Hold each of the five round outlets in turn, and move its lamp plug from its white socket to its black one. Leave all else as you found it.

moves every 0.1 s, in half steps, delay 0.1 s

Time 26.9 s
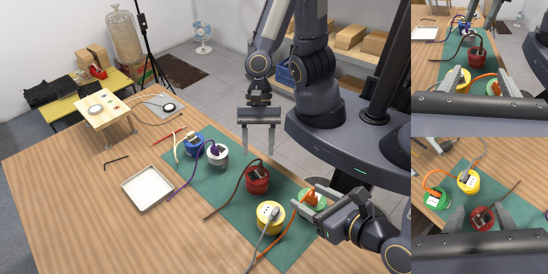C544 R521640374495579439400501508064e554532446 L543641342456540581588500548065e596553332

R495542546480476501500e449512429 L466488561494514498500
R493554545478474502511e424526389 L459502569494512498500
R495564538478476500500e391552379 L455522573498508498500
R496572532480478499500 L453536575
R499562518484482499500 L462542563
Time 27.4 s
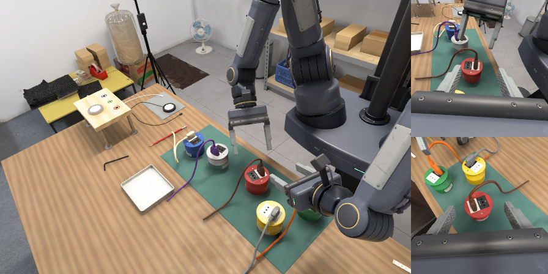C544 R519653385510566426401500487089e532542423 L533642359466544583592499538065e588554341

R505546510490488499500 L475538548
R506522504496494498500 L492522525
R504506502498498500500
hold
L502498500
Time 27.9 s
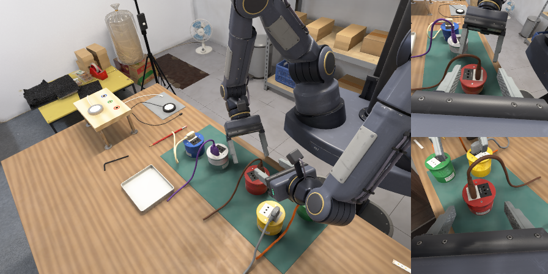C544 R519662386516561422402500479089e521550418 L528649368466544583592500538065e584557342

hold
hold
L502498498
R502498498
hold
hold
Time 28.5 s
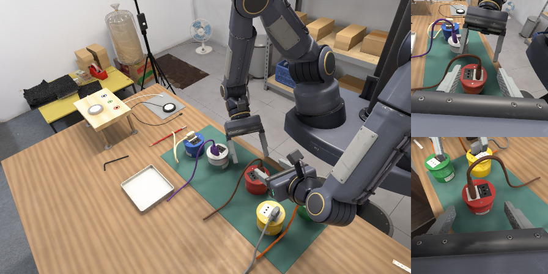C544 R519662386516561422402500480089e522550417 L528648367466544583592500538065e584557342

R504502496 L502500504498500500485
R508522475 L497506516
R515544453 L492514529500500500468
R516552445 L489520537e479516517
R514548449 L487520537500500500488
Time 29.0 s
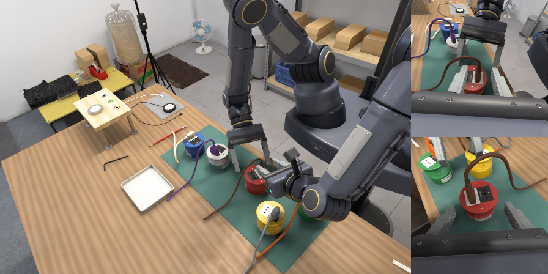C544 R521669378516561422402500479089e518557410 L526651372466544583592499538033e582558345

R511534463 L488518535
R507520479500500500460 L490512527500500502500
R505508490500500500460 L495508520
R502502498500500500460e503504488 L499504512
R502498500500500500460e503500492
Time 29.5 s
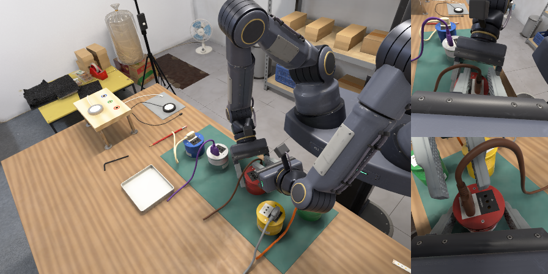C544 R522674373516561422402500479070e516562404 L524654379466544583592500538030e579561347

R502498500500500500460 L502500502
R502498500500500500490
R502498500500500502490 L502498500500500500470
R502498500500500502490
hold
L502500500
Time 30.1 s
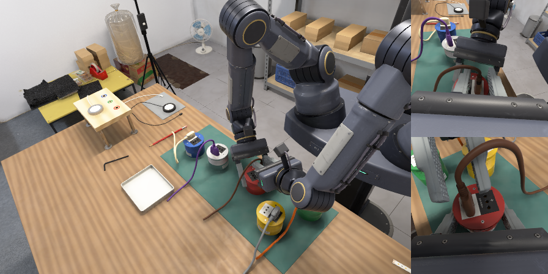C544 R522674373516561423402500479070e516562403 L524654379466544583592500538030e579561347

hold
hold
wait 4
R502502502 L502496500
R502504502 L502492500
R502506502 L502482500
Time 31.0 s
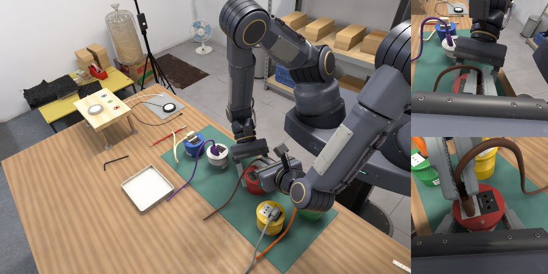C544 R522674373516561422402500479070e516562403 L524655379466544583592500538008e579561347

L502470500
R502506502 L502458500
R502506502 L502452500
L502452498
R502500500 L502458498e519478513
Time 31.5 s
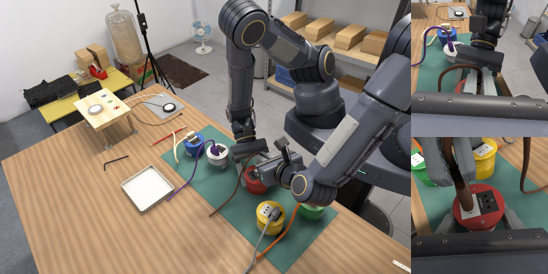C544 R522674373516561422402500480070e516562403 L524647379466544583592500538008e584555348

L485458491
L473460486
L479476489
hold
hold
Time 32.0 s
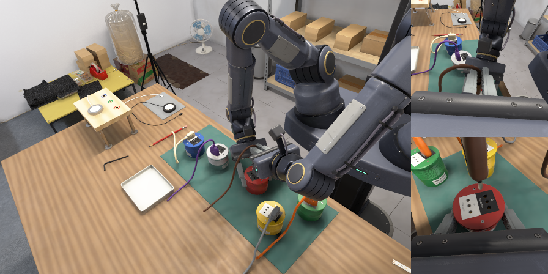C544 R522674373516561422402500479070e516562403 L519638377466544583593500538008e586553350

L502500500
L500500498
L483502491
L467506482
L471522484
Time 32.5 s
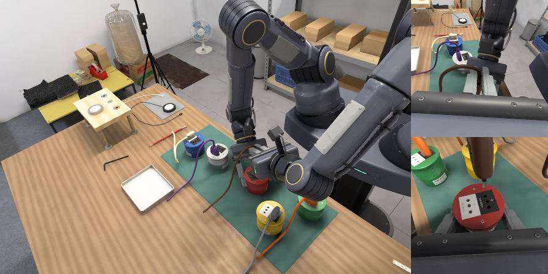C544 R522674373516561422402500479070e516562403 L517639376466544583593500538008e584555349

L487542491
L513546507
L527538516
L527522514
hold
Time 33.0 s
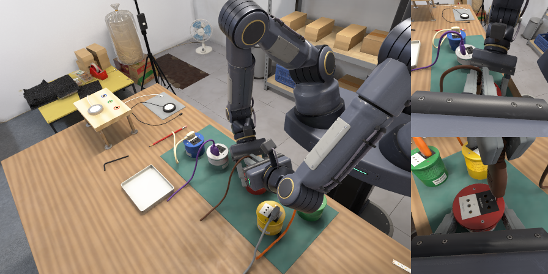C544 R522674373516561422402500479070e516562403 L517649376466544583592500538008e580560347

hold
hold
L502500502
L500504502e493506509
L500510502
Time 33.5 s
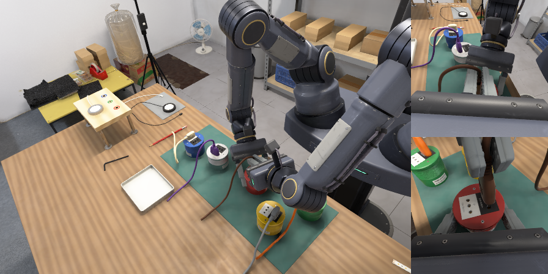C544 R522674373516561422402500479070e516562403 L518649376466544583592500538008e580560348

L502516500
L502520500
L502524500
L502530500
L502530500
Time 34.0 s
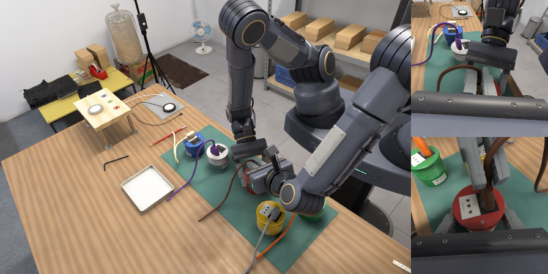C544 R522674373516561422402500480070e516562403 L517653377466543584593500538008e578563347

L504532498
L504532498
hold
L504516498
L504504498
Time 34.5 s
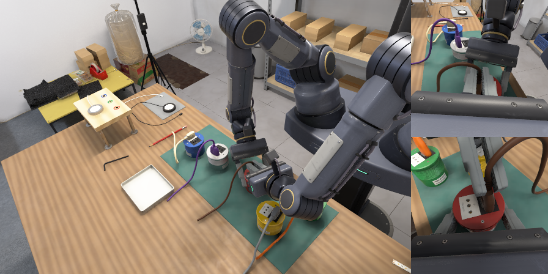C544 R522674373516561422402500480070e516562403 L517655377466542584593500538008e576565346

R502502500 L504492498
L504488498
hold
L502488500
hold
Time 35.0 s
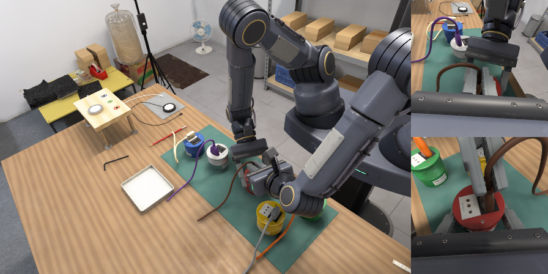C544 R522674372516560422402499479070e516562404 L518655376466545583592500538008e577564347

R502504502 L502492500500500500519
L502496500
R502502502502500500519 L502498500
hold
L504504500
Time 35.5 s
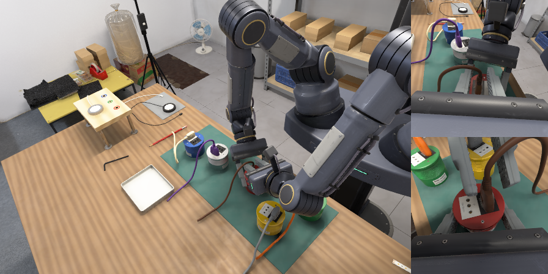C544 R522674373516561422402500479078e516562403 L517655376466545583592500538027e577563347

hold
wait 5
L504500500
hold
hold
hold
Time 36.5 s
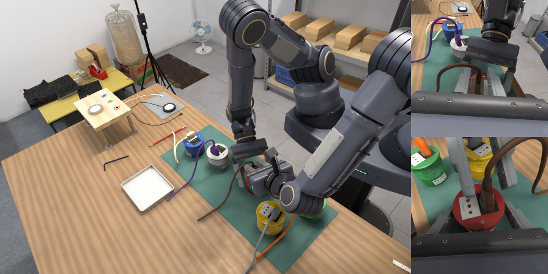C544 R522674373516561422402500479089e516562403 L518655376466545583592500538027e577564347

R498488522 L507488483500498500500
R491472547500504500500 L512474467500494500500
R482452563496518498500 L508456465498486500500e528466498
R477440566492530499500 L496446478496480500500e535456514
R473438568490536499500 L480450503496478498500
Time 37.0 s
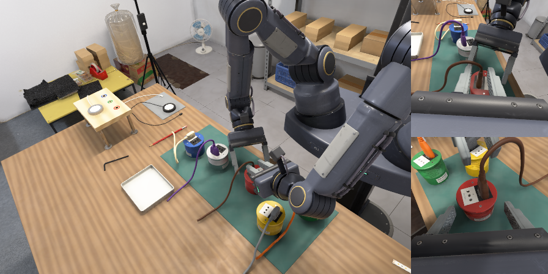C544 R519666384508559419400500490089e517555415 L518648371459546579589500546027e583557347

R469442568490538501500 L468460524496478498500
R465454567490538501500 L459472545498478498500
R464464565490538501500e502488552 L455480551498478498517
R464474563488538503500e491500541 L456490557496478498500
R464482559490538503500e482514533 L456498559496478498538
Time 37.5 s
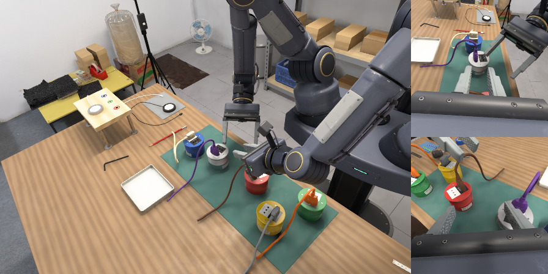C544 R509655402478551417403500525089e519549431 L507641381445549568578500563027e586551357

R464496553490538503500 L458508557498478498500
R463508545490540505500 L460514553498478498500e485508549
R466528528492536505500 L467524542498480498500
R471534512492530505500 L478524528498484498500
R484526501496518504500 L489516513498490498500
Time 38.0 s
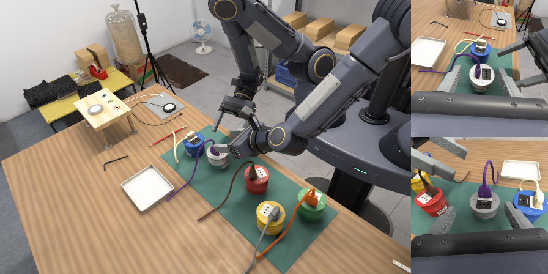C544 R500659411451543424416501555089e506561435 L498646393436552556566500576065e583553367

L498504504
R504498500
hold
hold
hold
hold
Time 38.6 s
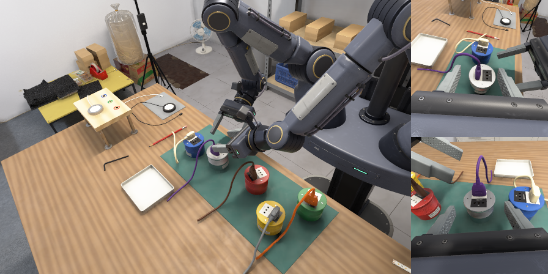C544 R499660411449543426418500557089e504564434 L497646394435552555564500577065e583553368

L502496500
hold
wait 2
R488522479 L493510509500500502484
R473546458 L481520517500500502468
R468554448 L473530522500500500500
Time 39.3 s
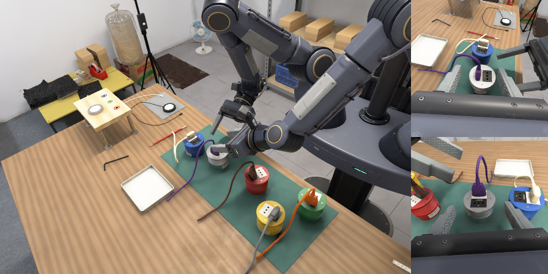C544 R497663408449543426418500557089e502568431 L496648395434552555564500577065e581556369

R473548454 L474528524500500500464
R482532469 L479522521
R491520483500500500460 L485518517
R497508492500500500460 L491512511
R502502498500502500460 L494506506
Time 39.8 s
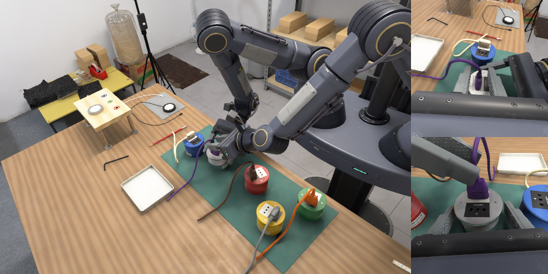C544 R491673400449543425418500557086e498576425 L489654400435552555564500577029e576562372

R502496500500500500460
R502496500500500500490
R502496500500500500490
R504498500500500500490e501504492 L504498500500500500470
hold
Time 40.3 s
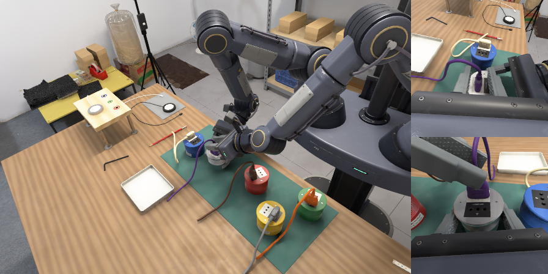C544 R491673399448543426418500557069e498575424 L489655401435552555564500577029e575562372

hold
hold
hold
hold
hold
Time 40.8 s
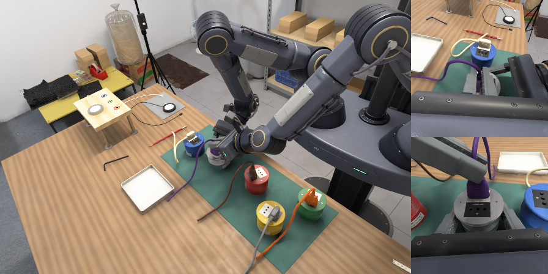C544 R491673399449543426418500557069e499576424 L489655401435552555564500577008e575562372

hold
R502502500 L502494500
R502506500 L502490500
L502480502
L502468500e512486505
L502458500
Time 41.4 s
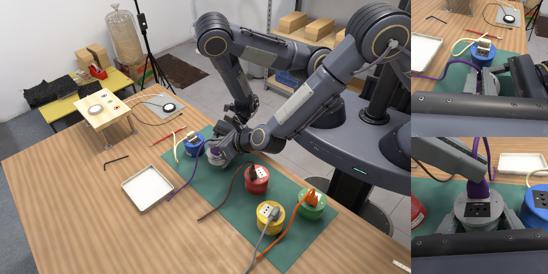C544 R491672399448541425418500557069e498576424 L489653401435554554564500577008e576561372

R504508502 L502456500
R504508502 L500462500
R504500500 L506488500
R504500502500500500500 L513498511
L523500520
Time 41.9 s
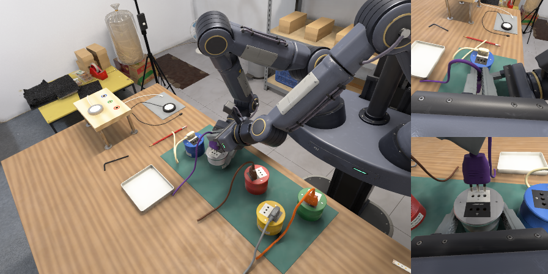C544 R491673399448542426418500557069e498576424 L489647402435552555564500577008e580557372

L526506524
L521510519
L513506511
hold
hold
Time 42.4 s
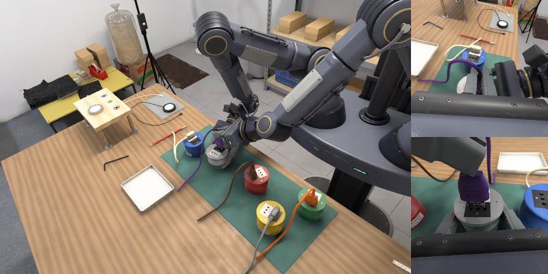C544 R491673399448542426418500557069e498576424 L493648406435552555564500577008e581556374

hold
L500502502
L500506502
L502512502
L502516500
L502522500
L502528500
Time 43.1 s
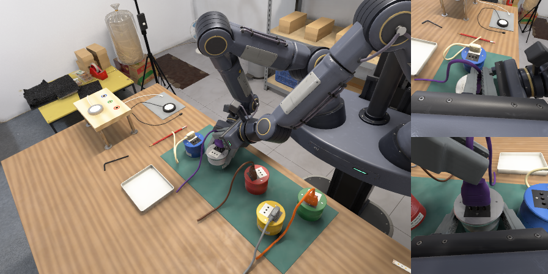C544 R491673399448542426418500557069e498576424 L492651406435552555564500577008e579558375

R504498500 L504536498
L504540498
L504544498e481526513
L504542498
L506536498
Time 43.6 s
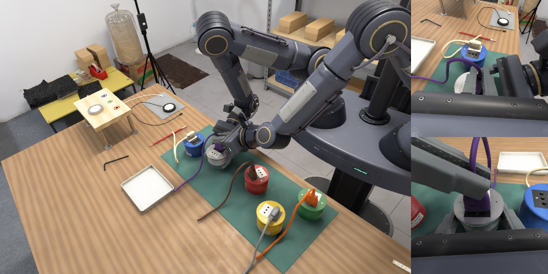C544 R491673399448543426418500557069e498576424 L492656406434550556565500576009e576562376

L506524498
R504500500 L506506498
L506488498
L506484498
L504484498
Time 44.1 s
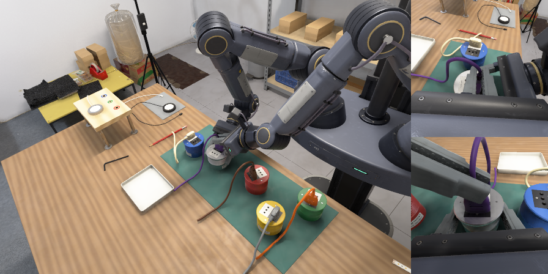C544 R491673399448542425418500557069e498576424 L492656406435553555564500577009e577561376

hold
hold
L502492500502500502519
R502504502502500500520 L502498500
R502502502
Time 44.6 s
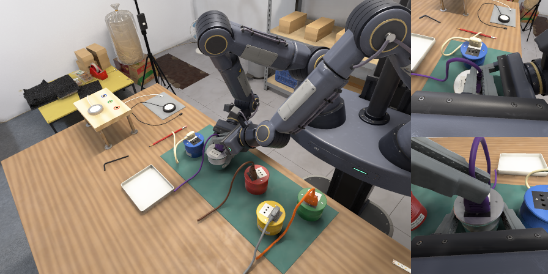C544 R491672399448542426418500557069e499575424 L492656406435553555564499577009e577561376

hold
hold
hold
hold
hold
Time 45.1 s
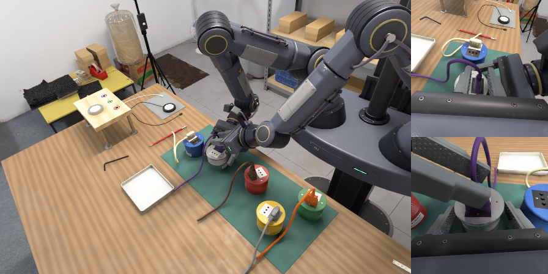C544 R491673399448543426418500557089e498576424 L492655406435552555564500577028e577561375

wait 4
L504500500
hold
hold
hold
R513488519504498496500 L516490495500496502500
R525476540509496491500 L529480488502490504500
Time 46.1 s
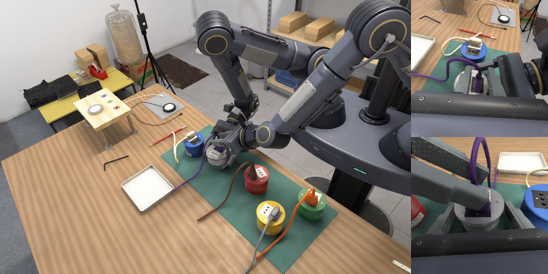C544 R492672401449544426417500556089e499574425 L493655406434552554563500577028e577560376

R526470552515496489500 L537474485500486502500
R518472553519498489500 L537478487496484496500
R506472556521502487500 L533482490493482488500
R496474554523502484500 L528486496491478485500
R482474551525502482500e581418514 L524490506489474481500
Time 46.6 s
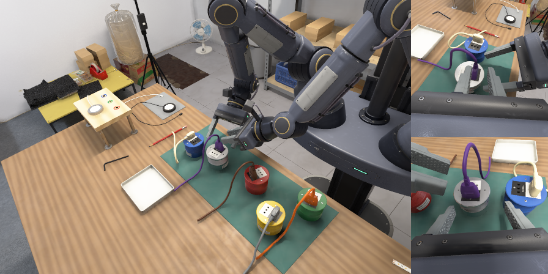C544 R495665415456561434417500556089e513554432 L502650403430557542551500586028e587551379

R467474546525502482500 L521496517488474479500
R453472541527502482500 L514500525490472479500
R443472538527504484500 L506504532491468481500
R438472530525504484500 L499508538493466480500
R437474522525504482491e526488470 L493510545495466482512
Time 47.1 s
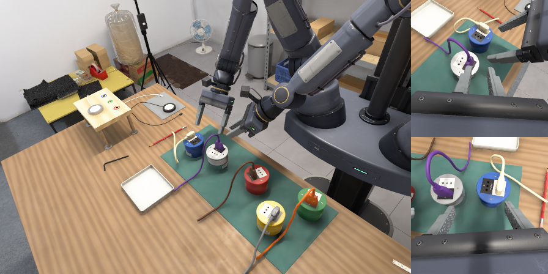C544 R482658425466580451418500558089e530541434 L504651410434573518526500597028e593549390

R443476512523504484500e512500449 L483512541497466484500e489526539
R452476503521504487500 L481512541499468488500e480530531
R472484500513504491500 L486508525500478494500e478520508
Le483508485
R504498500 L502498500e484500471
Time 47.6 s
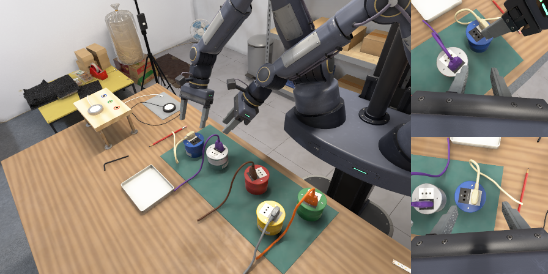C544 R472654427473589464420500560080e532541424 L500653418438579503505500600040e589554394

L504498500500500500500e481500463
Le479502459
Le479506455
R500496498502500498489 L494500506500496500513e473514464
R489488493510502493500 L479504519500482500500e467530492
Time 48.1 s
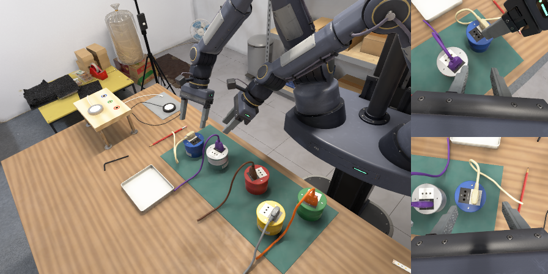C544 R472654427473590464420500560080e532541424 L500653418438579502503500600040e584555384

R483486491513504491500 L474508526500476500500e462540507
R487490493 L485506519500482500500e467534490
R498496498502502498500 L498500504500494500500e474522466
Le475520456
L502498500e475522454
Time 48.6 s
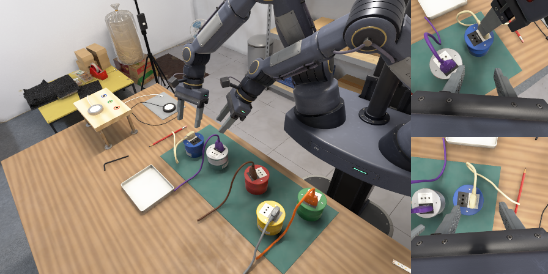C544 R469652426477593470421500562069e532543417 L496655421439579495492500600053e577562380

Le473526454
R500494496504502498489 L492502507500494502514e475530480
R497490490510506493500 L475506516498482506500e480536525
R495490488511506491500 L473508520499478508500e480540535
R497494492 Le480534505
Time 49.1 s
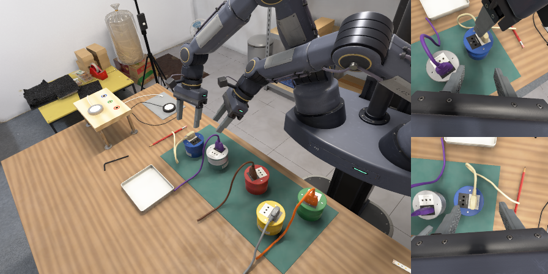C544 R468651424480595476423500564069e533544411 L492656424437577488482500598061e571570378

R502496496 L498498502e480528477
Le480528467
R504498500502500500490 L500500500500500502512e480532473
R502496496506504496500 L488502505499492508500e489524511
R501494490511508489500 L479506510497482514500e495522546
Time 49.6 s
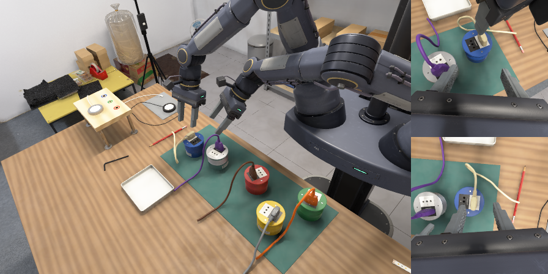C544 R468651423481596478424500565048e534545408 L490656424436575486478500598079e566577374

R501494492509506491500 L483504511497486514500e490528535
R502496496 Le485532493
Le482534475
L504498500500500500500e482538473
R504498500504502498497 L500500500498496504503e485538487
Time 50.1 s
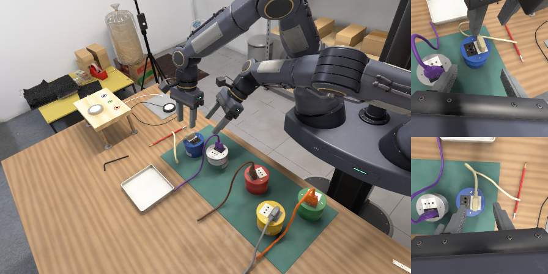C544 R468650422485597483426500567048e534548404 L488657426433571480472500596079e563585374

R506498498509508491500 L490502501495490516500e491530515
R506498494515512487500 L486506501492486527500
R506500494515512485500 L486508499490484529500
R510500497515512483500 L485508493490482527500
R510502497515514483500 L485510491490480523500e497544540
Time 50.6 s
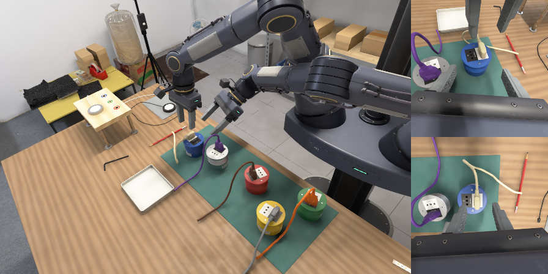C544 R469650421495600495432500574045e534554394 L484659425424555467460500592082e562591383

R510502495513512487500 L489510489493482515500e494546528
R506500498508508493500 L495506492496488506500e497532512
R504498500502502498500
hold
hold
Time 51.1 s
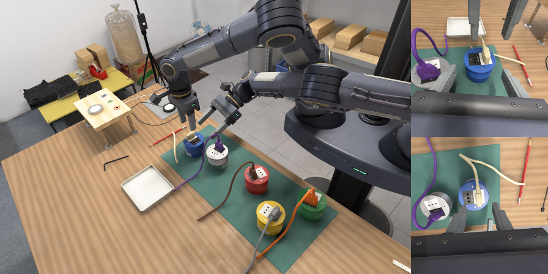C544 R469651421501600501437500577045e533558390 L482661424423549458452500588082e561598386

R502498500500500500500
hold
L500498500
hold
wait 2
R504514500500500500490 L481522487
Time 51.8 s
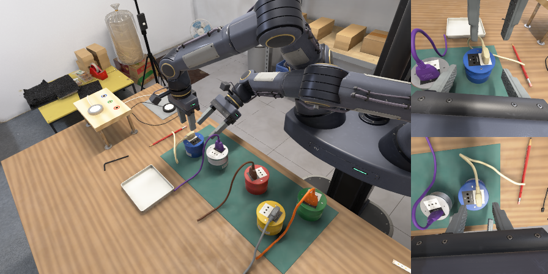C544 R469651421501600501437500577045e533558390 L482661424423549458452500588082e561598386

R504532500500500500479 L458544475
R502544500 L450554469
R504544500 L456546475
R504540500 L471534482
R504530500 L483518489500500502460
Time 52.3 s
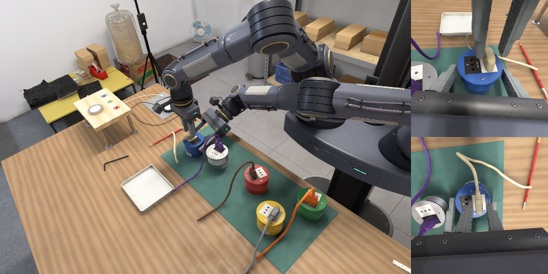C544 R470661421501600501437500577024e529562389 L471672418424549458452500588082e560609387

R504520500 L494506494500502502460
R504510500 L500502498500502500460
R502504500 L502498500500500500460
L502498500500500500490
L502498500500500500490
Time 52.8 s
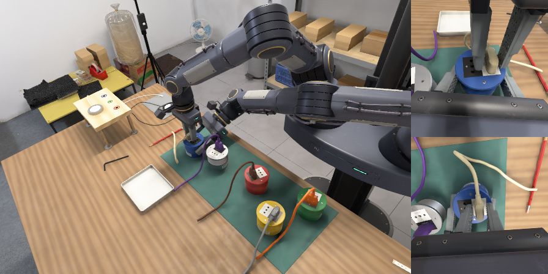C544 R470665421501600501437500577024e527563389 L470673417423549459453500588069e560610387

R502498500500500500476 L504498500500500500490
hold
hold
hold
hold
hold
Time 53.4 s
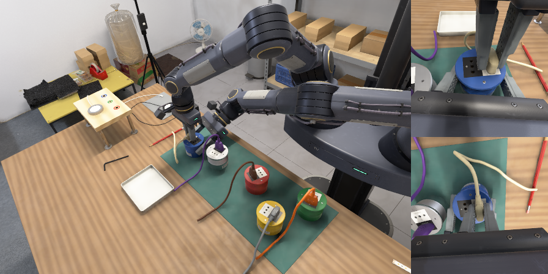C544 R470665421502600501437500577014e527563389 L470673417423549459453500588069e560610387

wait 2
R502494500 L502508500
R502490500 L502516500
R504480500 L504518500
R504470500
R502462500 L504516500
R502458500 L504512500
